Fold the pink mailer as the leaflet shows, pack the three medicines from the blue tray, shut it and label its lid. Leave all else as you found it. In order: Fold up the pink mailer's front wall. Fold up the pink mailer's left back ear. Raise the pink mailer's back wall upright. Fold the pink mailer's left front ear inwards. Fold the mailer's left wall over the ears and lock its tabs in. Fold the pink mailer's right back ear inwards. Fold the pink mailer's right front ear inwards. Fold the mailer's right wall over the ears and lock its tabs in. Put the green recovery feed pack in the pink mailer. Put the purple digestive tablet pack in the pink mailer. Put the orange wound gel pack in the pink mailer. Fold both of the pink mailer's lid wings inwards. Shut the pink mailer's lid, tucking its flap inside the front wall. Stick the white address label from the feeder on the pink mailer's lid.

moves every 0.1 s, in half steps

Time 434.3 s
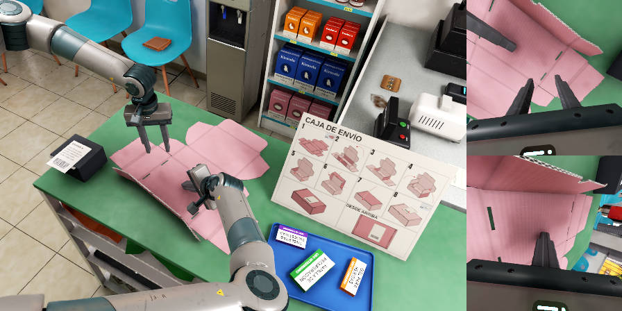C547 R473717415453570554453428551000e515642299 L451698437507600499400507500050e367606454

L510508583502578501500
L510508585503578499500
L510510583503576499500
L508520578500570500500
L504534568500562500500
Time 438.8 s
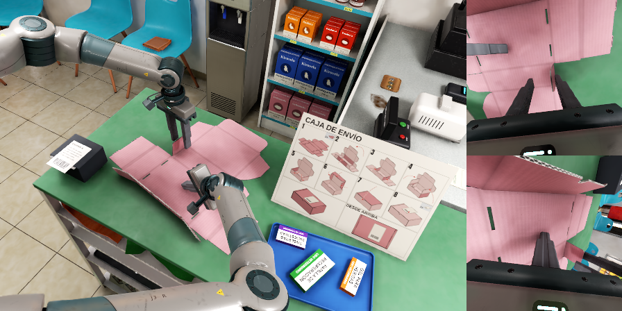C547 R473717415453570554453428551000e514642299 L467700449506600496424507564050e382612447

L456460536
hold
hold
hold
hold
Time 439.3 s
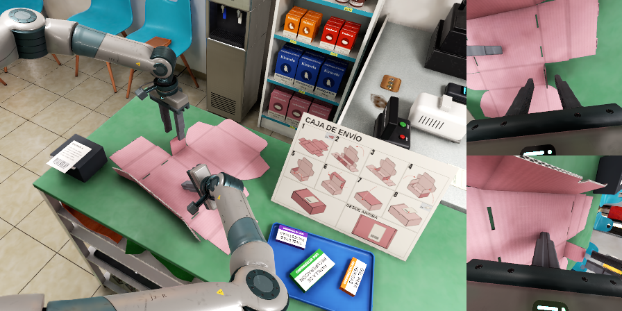C547 R473717415453570554453428551000e514642299 L463697452506600495424507564050e376609450

hold
hold
L499502502
hold
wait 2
L522500526510500497460
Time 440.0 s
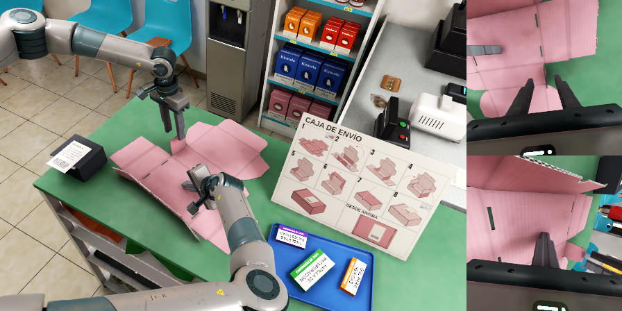C547 R473717415453570554453428551000e514642299 L463697453506600496424507564050e376609450

L545502554522500493460
L560506571527500491461
L559514568527500491500
L540540546520500493500
L516562519
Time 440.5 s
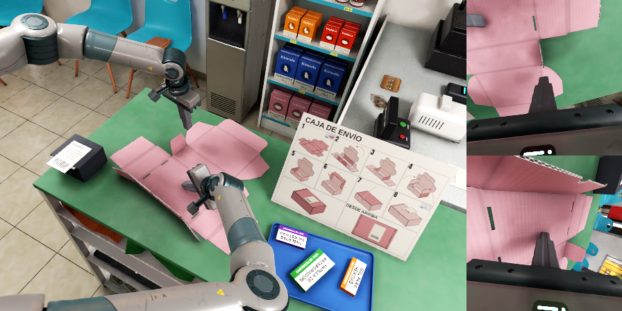C547 R473717415453570554453428551000e514642299 L473699464511599511424501565000e384611446

L493558497
L483532483e492510503
L479504477503500499500
L479484477503500497500
L477474476503500497500
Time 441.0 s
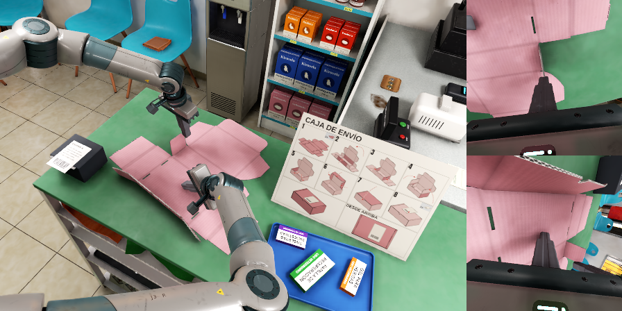C547 R473717415453570554453428551000e514642299 L471706462512598515424500565000e382612447

L474470473504500495500
L472470468504500495500
L467472464504500495500
L464480460503500497500
L463490458503500499500
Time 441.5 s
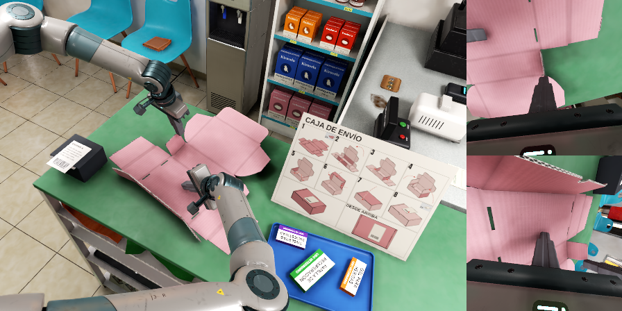C547 R473717415453570554452428551000e514642299 L466698456517597520424500565000e374606451

L460496454503500499500
L458502449503500499500
L454510448503500497500
L455518450503500497500
L457526455503500497500
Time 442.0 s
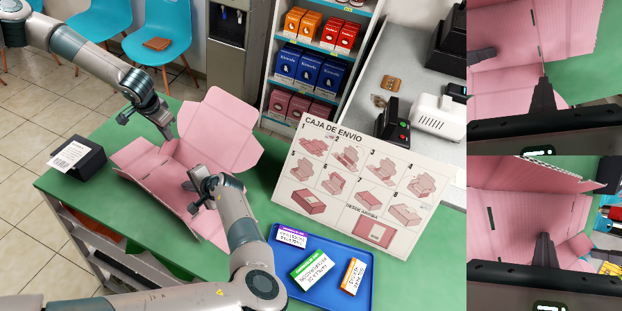C547 R473717415453570554452428551000e514642299 L458696446521595524424500565000e367603454

L462532460503500497500
L465538463503500497500
R492530488 L470542467505500498500e496524500
R492518493e496504509 L475536475e498518499
R491502496e500496511 L481526484e500512500
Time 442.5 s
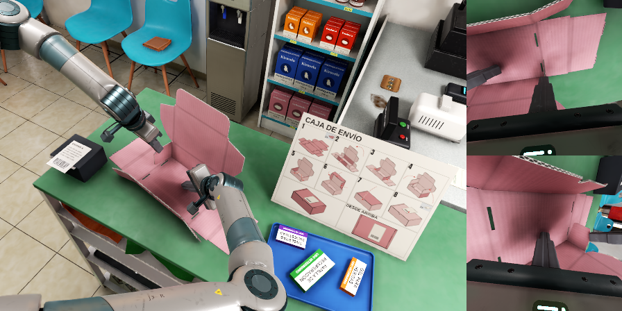C547 R473717415453570554452429551000e514641299 L451701438524593528424500565000e365606455

R490480498 L488518491
R490460498 L493512497
R494458500
R496472499
hold
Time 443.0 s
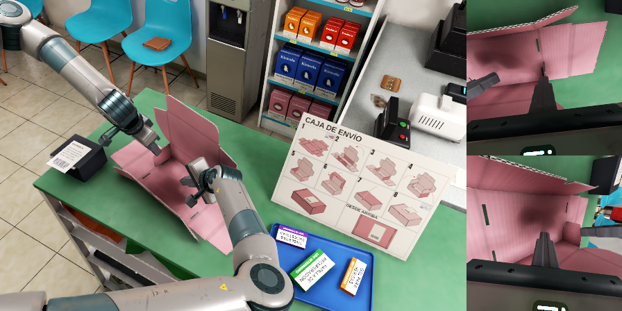C547 R472711415453572552452430553000e516637300 L450702437524593528424500565000e364606455

hold
hold
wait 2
R494498498
hold
hold
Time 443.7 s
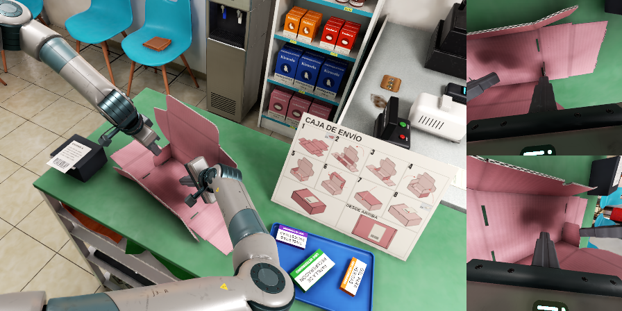C547 R472711415453572551452430553000e516637300 L450702437524593528424500565000e364606455

hold
R512480464500500500540 L496506500
R528462427 L497506501
R543448401
R546450398497502501500
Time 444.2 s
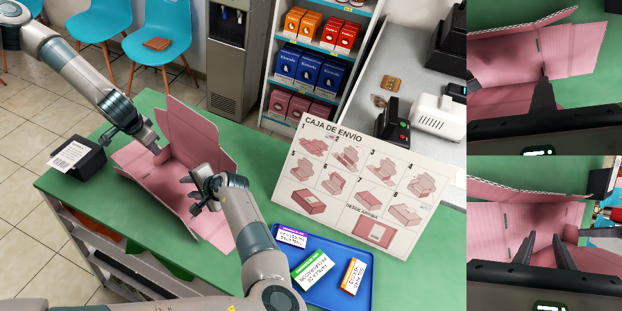C547 R477705403453572552452430553040e520634290 L450702437524593528424500565000e364606455

R546460419490512515500
R543472444479522533500
R542484463471532547500e501502475
R544486474468536550500
R547490478467538552500
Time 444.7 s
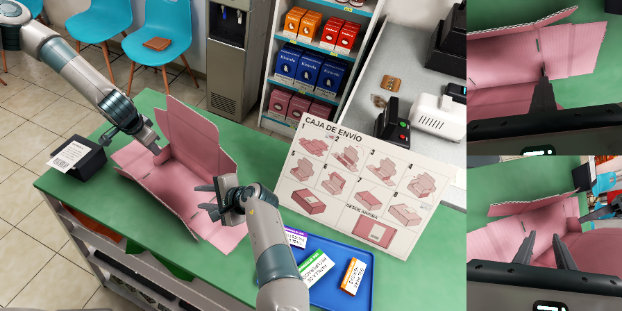C547 R487700392445567550483433572040e522631277 L450702437524593528424500565000e364606455

R549488478467538552500
R549490478467538552500
R551488479467538552500
R550488481467538552500
R550488481467538552500
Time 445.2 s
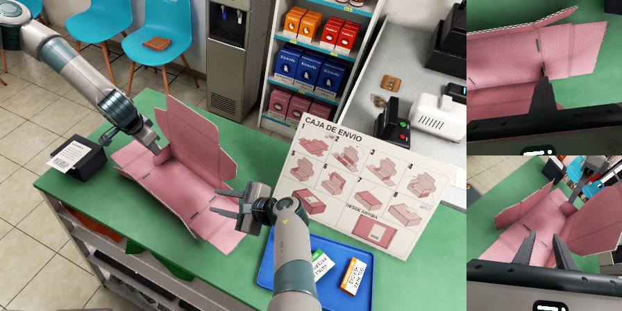C547 R499698388435556552529455585040e521633274 L450702437524593528424500565000e364606455

R550490481465538551500
R552488482466538549500
R550488487468538550500e500504506
R550490498469536548500
R559494525478526534500
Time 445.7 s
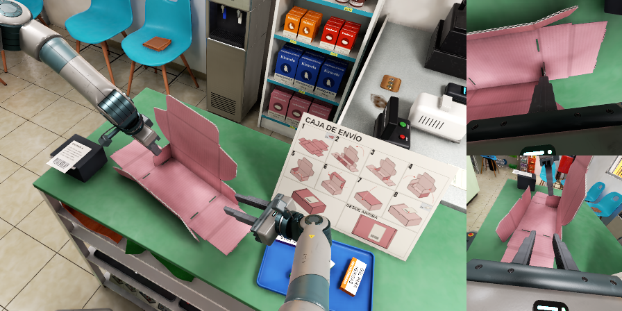C547 R510696385432544558562494578040e521634274 L450702437524593528424500565000e364606455

R559498553488514519500
R529512574495506507500
R486528580
R451538576
R435542567
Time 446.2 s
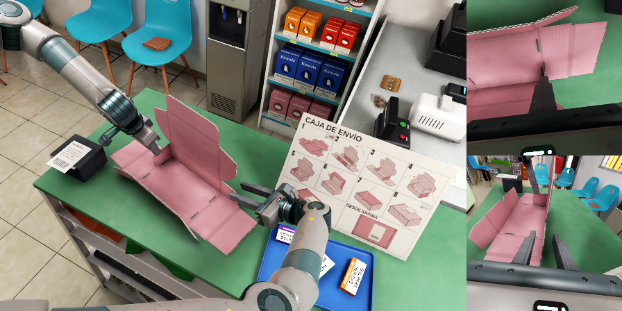C547 R512701400431542559566501575040e517639291 L450702437524593528424500565000e364606455

R430540563
R429542560
R429540560e475528553
R433538556e474524550
R451526539
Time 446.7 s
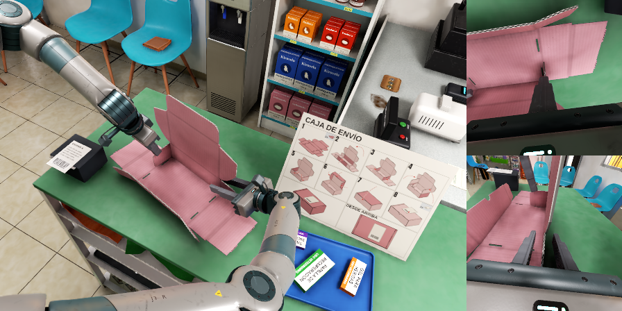C547 R497710413432542559566500575040e513645300 L450702437524593528424500565000e364607455

hold
hold
hold
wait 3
R500498500
hold
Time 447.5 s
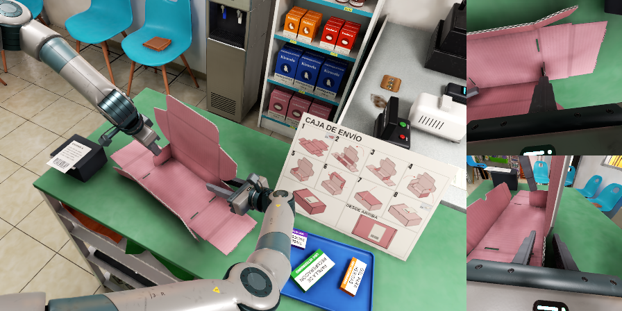C547 R496711414432542560566500575040e512646302 L450702437524593528424500565000e364606455

hold
hold
R496498499500500500460
hold
hold
hold
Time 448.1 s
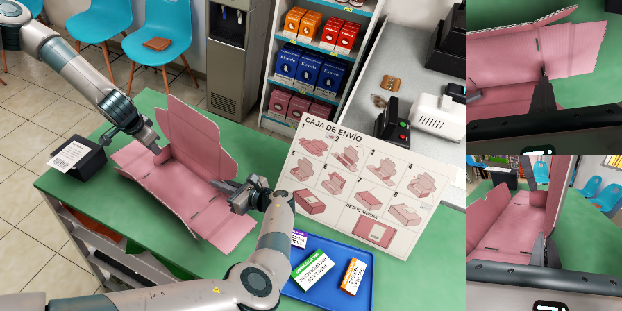C547 R496711414432542560566500575003e512646302 L450702437524593528424500565000e364606455

L496502499
R498498499 L493478495
L485452490
L460454471497500501500
L428478453494500504500
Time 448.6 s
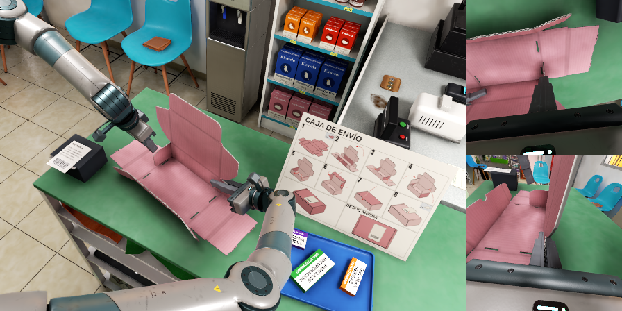C547 R496711415432542559566501575003e512646302 L446697434523593527424500565000e362603456

L408502439493500506500
L401510436493500506500e461504511
L401512436493500506500
L402514436493502506500
L407518440493502506500
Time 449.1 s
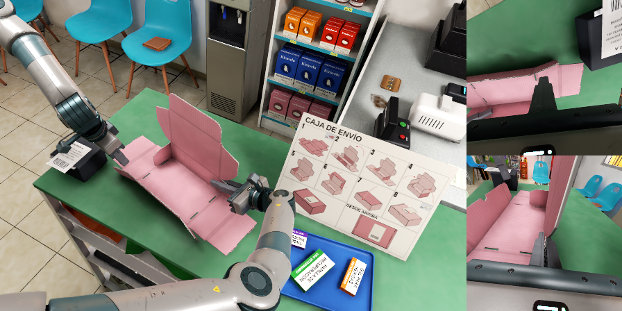C547 R496710415432542559566501575003e512646302 L425699421520595522425500566000e353604458

L420528447493500506500
L451554472
L485574501
L517554539e498522499
L539514565
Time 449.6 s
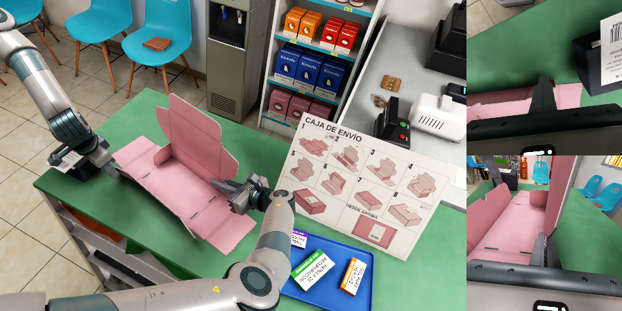C547 R496711415432542559566501575003e511646302 L418710418517596520424500565000e349612458

L555482569
L567474554
L582476526
L591480499
L582486476
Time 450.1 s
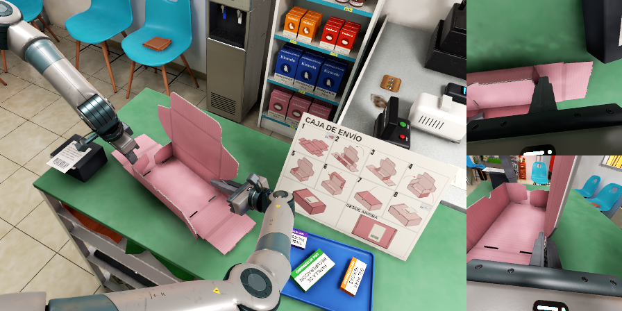C547 R496711415432542560567501575003e512647302 L435706427517597520424500565000e356608457

L568492462
L547498450
L534504440e563506477
L516508436e554512478
L504510439
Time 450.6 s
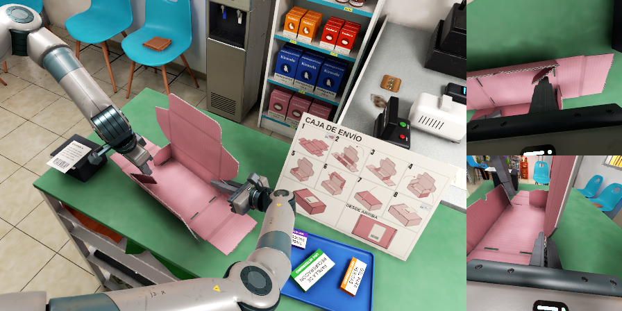C547 R496711414431542559565501576003e511646303 L445706416517596520424500565000e371608452

L495508457
hold
hold
hold
hold
L499498504
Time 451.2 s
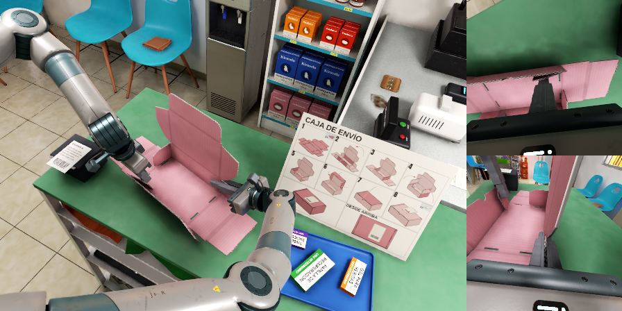C547 R496711414431542559566501575003e511646303 L444707412518596520424500565000e374610451

L498492527
L495488556
L481486572
L462488571
L441482552
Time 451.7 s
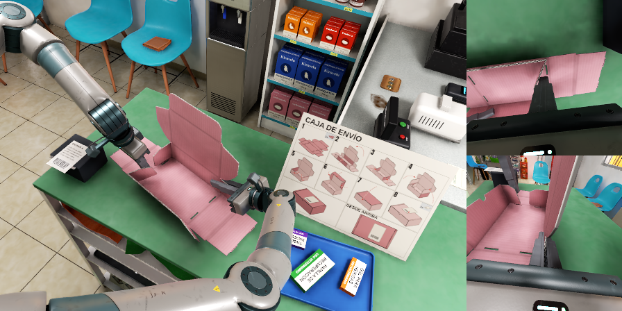C547 R496711414432542559566501575003e511646302 L442705423518596520424500565000e365608454

L426472536
L420462525
L419462522500498500500
L435470524491478496500e421484516
L455480528481456493500e429494511
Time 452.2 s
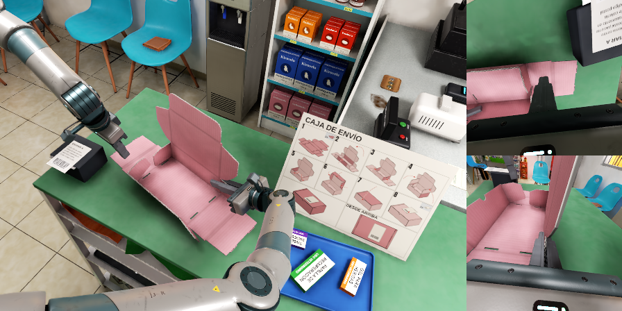C547 R496711414432542559566501575003e511646302 L425698430518597519420503560000e347603459

L471486530474440490500
L478490530470434488500
L477488532470432488500
L477488532470432488500
L477488532473432487500
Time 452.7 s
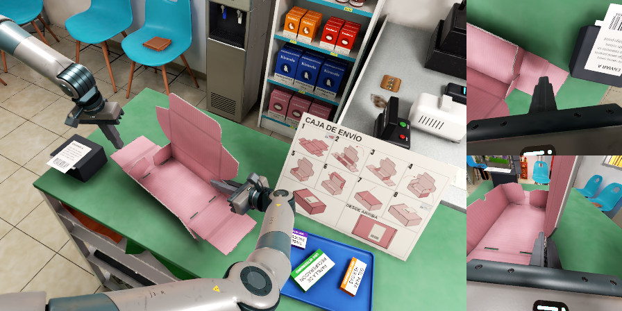C547 R496711415432542559566501575003e512646302 L420696437520598508403518518000e331605460

L480488531473432487500
L480488531471432487500e439508496
L481486531471434487500
L481486533471434487500
R499498497 L481486531470434488500
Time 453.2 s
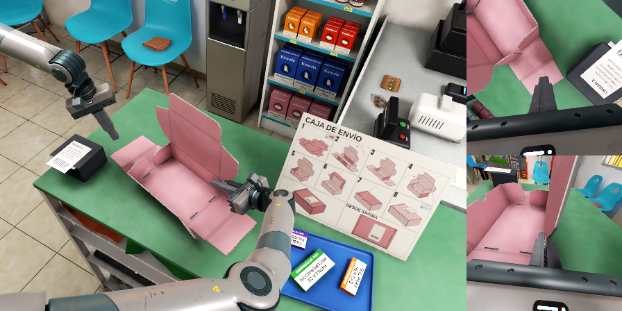C547 R496711415432542559566501575003e512646302 L416694445529596498413525458000e316607459

L481490533470434488500
L481494538473436487500
L474504563478454489500
L466512583485474490500
L471512570
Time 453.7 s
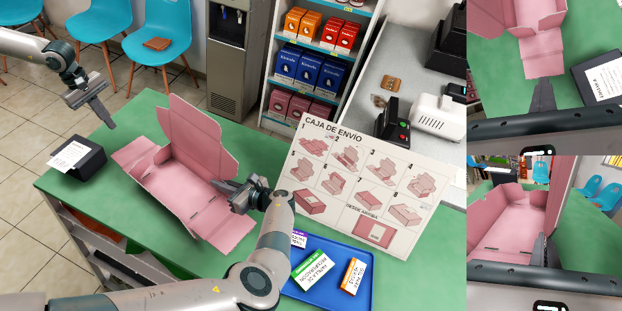C547 R496711415432542560566501575003e512646302 L411694456537593493435521427000e303610457

hold
hold
L501498498
hold
hold
hold
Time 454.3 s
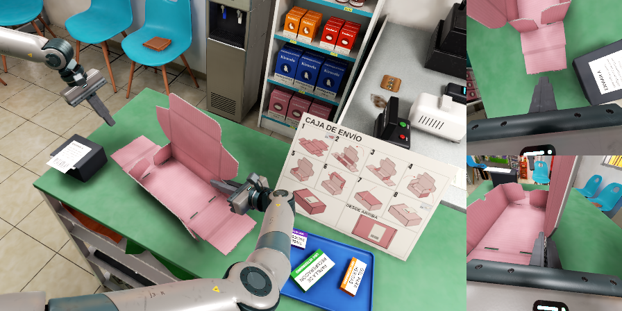C547 R496711415432542560566501575003e512646302 L409695461539592492436521426000e301611456

L500496496
R500498496 Le506494502
hold
hold
L500498496
hold
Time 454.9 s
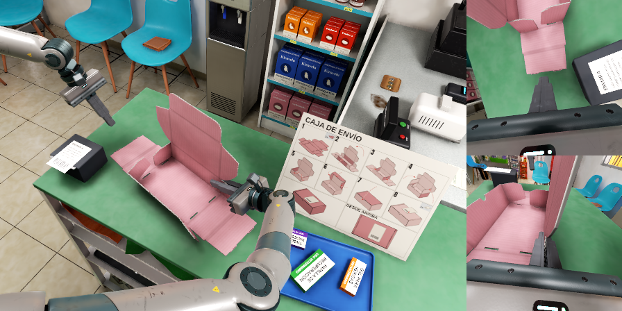C547 R496711414432542560566501575003e512646302 L409695460539592492436521426000e301610456

hold
R501488496505500504500 L501498498500502500500
R502478494510500508500 L503500499
R505470493515500512500 L508518501
R505468493514500514500 L515538499
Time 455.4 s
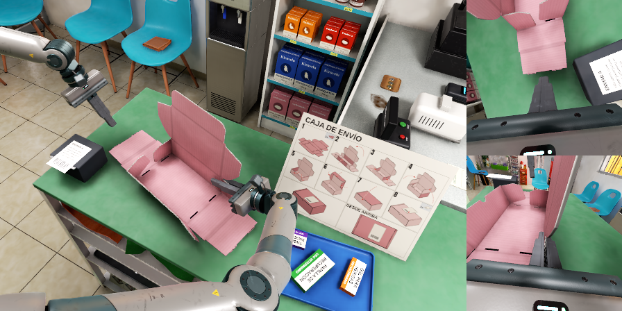C547 R496707414430536561566500575003e511647301 L410696460539592492435521427000e302610456

R505472493513498511500 L516550498
R504478495509500510500 L514552492
L517562489
L521572485
R500496496504500501500 L528558479e547530505
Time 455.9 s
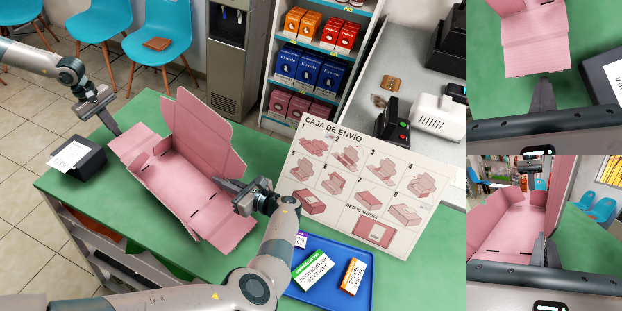C547 R497704413428530563566501575003e511649301 L414710459538592492435520427000e308617457

L529528475e541516505
L522484476499500497500e522496504
R497498497 L512450479497500497500
R496500499501500498500 L508432479494502493500
R494504500498500495500 L512432475494504489500
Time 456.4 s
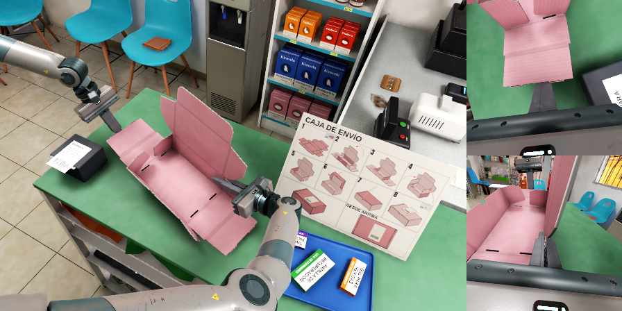C547 R497704413428530563566500575003e510650300 L418705455541591490435521427000e311616458

R493512502495500492500 L520448459491504486500
R495518502492500488500 L531464441490504481500
R495520502492500488500 L539482423490506477500
R496520505492500488500 L543494412492508471500e501528496
R495520502493502491500 L546504410497508469500e501532496
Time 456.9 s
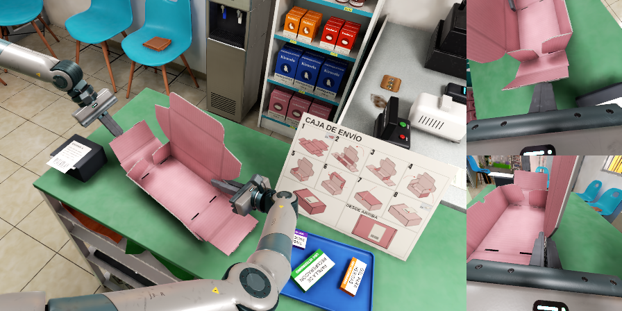C547 R496709414430540559564501577003e511647302 L426699441554582482436527428000e308617457

R497512503496504494500 L543508416499506470500e506536496
R496504505501506498500 L532504440500506478500
L517510462500504489500
hold
hold
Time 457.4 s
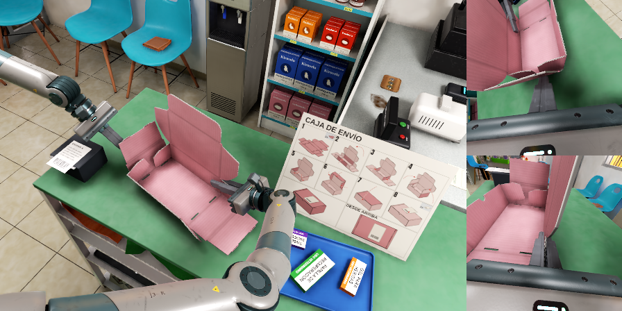C547 R496710414431542559565501576003e511647303 L431700432563575481438534430000e308622456

hold
hold
hold
L487494467500500496540
L479494438500500494540
L492496426501500496540
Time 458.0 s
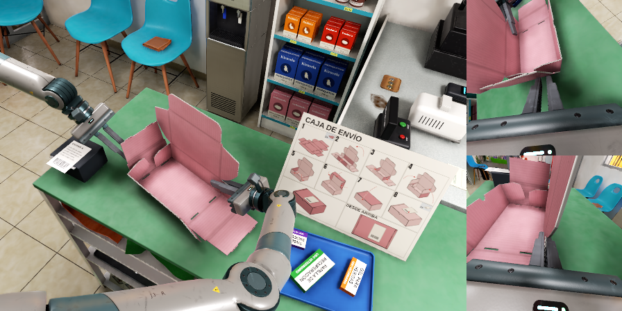C547 R496711414431542559566501576003e511647302 L429700428564574481438535430027e306623456

L516498436502500501540
L540500453503498508540
L551502468503496514523
L564498484504494519500e606496515
L572494496503496520500
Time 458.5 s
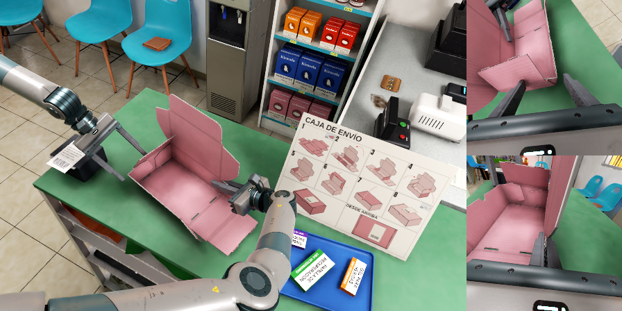C547 R497711414431542559566501575003e511647302 L436700419560578484438533429090e318628457

L580492505504496517500
L575498510507496516500
L557504507510496513500
L536510501510498513500
L517510500508498507500
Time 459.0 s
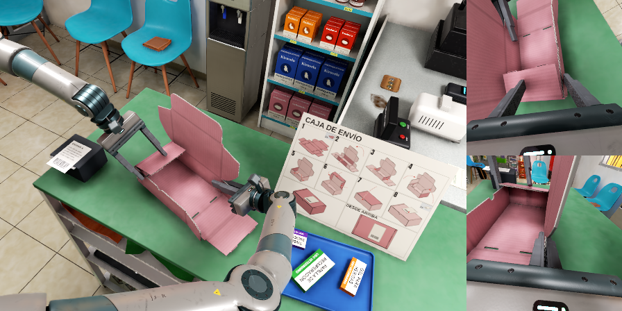C547 R497711414433542561567500574003e512647301 L449700420551585490437529428090e338625458

L503506497504500506500
L488502487499502508500
L475498475497508518500
L471494476498524527500
L471492487500542534500
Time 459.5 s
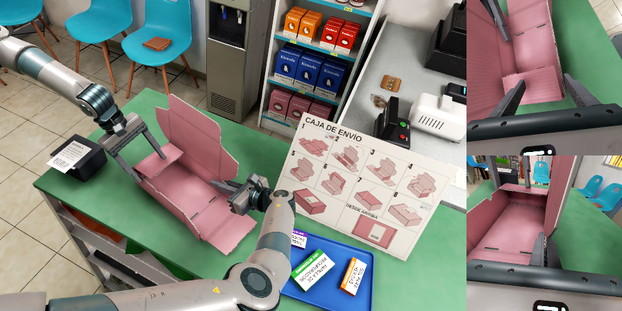C547 R496711414432542559566501575003e512647302 L448700417543590490433524430091e344622458

L475492499501554537500
L476490506503558536500
L479492509505560532500
L482492512509560527500
L488496519512562518500
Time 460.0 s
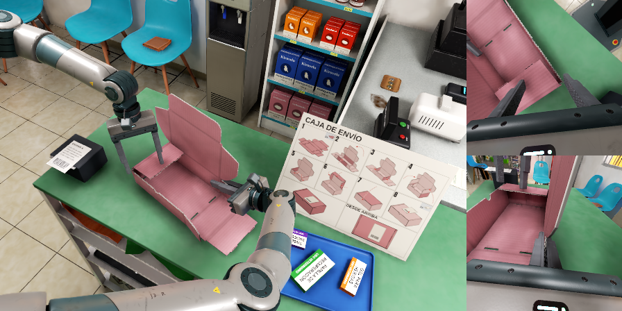C547 R496711414432543559566501575003e512647302 L443699418510598481406504467090e357614457

L494498526519564507500e547480488
R498498499 L497502531521566502500e533482492
L500502532520568499500e526482493
L502500533520568499500
L502502533518566498500
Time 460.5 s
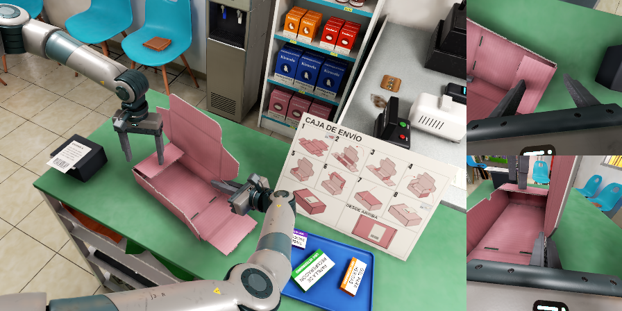C547 R496711414432543560566500575003e512646302 L442699424501600491401502512090e363609455

L508504529511564489500
L513508527501560481500
L518512524491558473500
L520512521486554471500
L514510514487538478500
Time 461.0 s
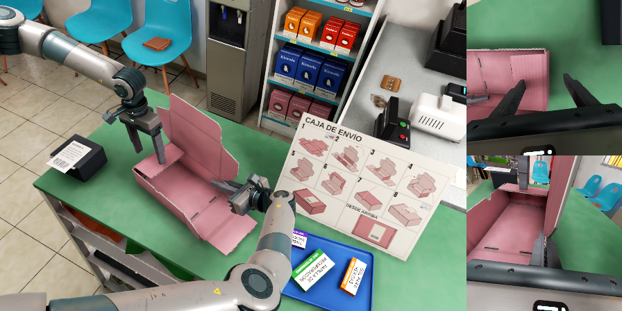C547 R496711414432543560566500575003e512646302 L446700431512599490420515559090e358612457

hold
hold
hold
L498498499
hold
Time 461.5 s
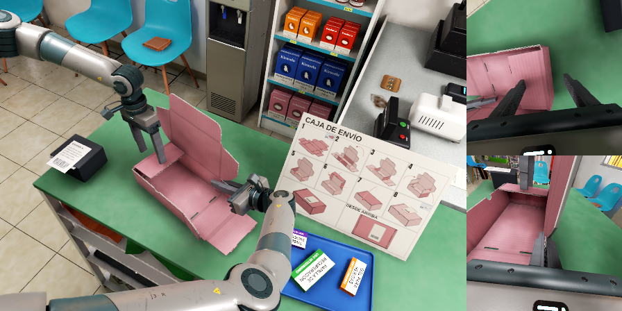C547 R496711414432543560566500575003e512646302 L447701432516598486427521565090e355614457

L499500497501500498460
L508504490491500490500
L518508481487500484500
L515514482495500496500
L509520488512500513500
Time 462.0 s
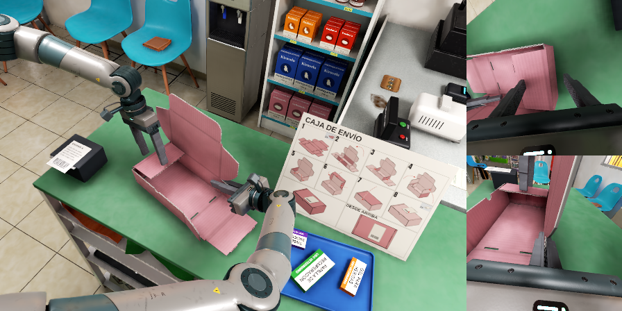C547 R496711414432543560566500575003e512646302 L449702430521596481428528563090e353617457

L505524493523500524500
L501528498526500527500
L495532502524500527500
L488536508521500523500e563498477
L480538514513500516500e536504486
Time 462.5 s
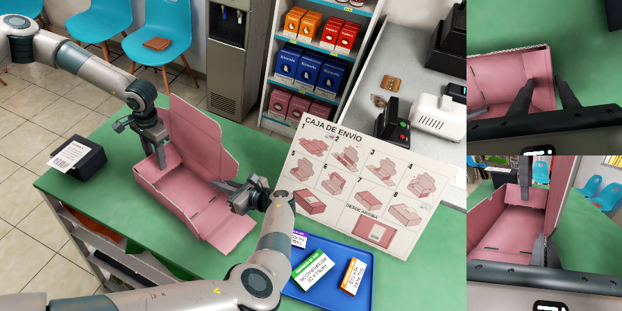C547 R496711414432543560566501575003e512646302 L449709429504600497425505566050e368615453

L476540518
L479528515
hold
L495504502
hold
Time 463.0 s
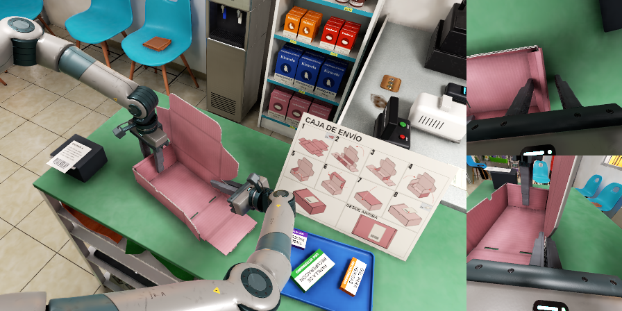C547 R496711414432543560566501575003e512646302 L446714432500600500425501566050e369616452

hold
hold
L496498499502500501460
L496498499502500501460
L498498499500500500460
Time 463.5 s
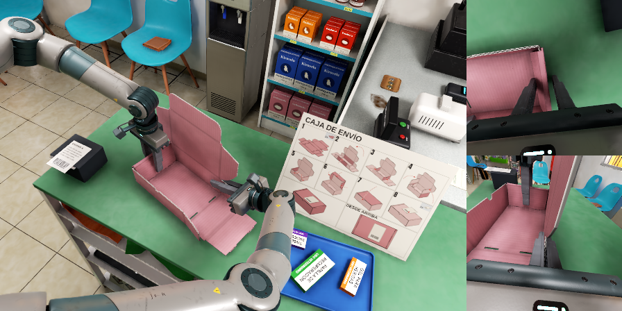C547 R495711415432542560566501575003e511647302 L447714431501600500425501566026e369616452

L492502503500500500482
hold
L496510500
L498518499
L498528499
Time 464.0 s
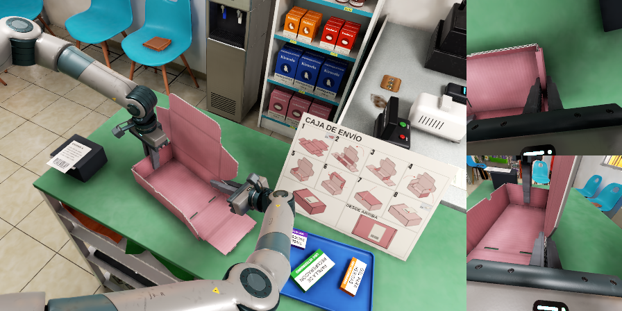C547 R496711414432542560566500575003e511647302 L446714432501600499425501566011e368616453

L498536499501498503500
L498544499501498503496
L499544497
L499538497
hold
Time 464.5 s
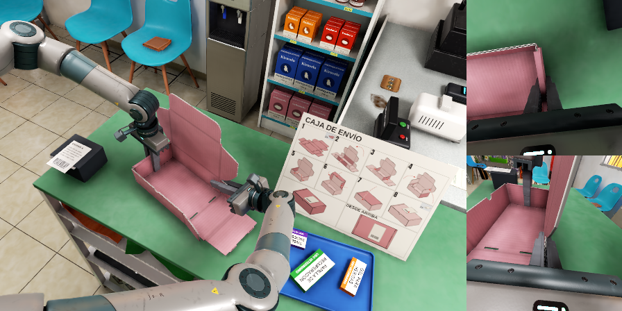C547 R496711414432542560566500575003e511647302 L446718432500600500425500567010e370619452

L499514497
L497506497
L498504495
hold
hold
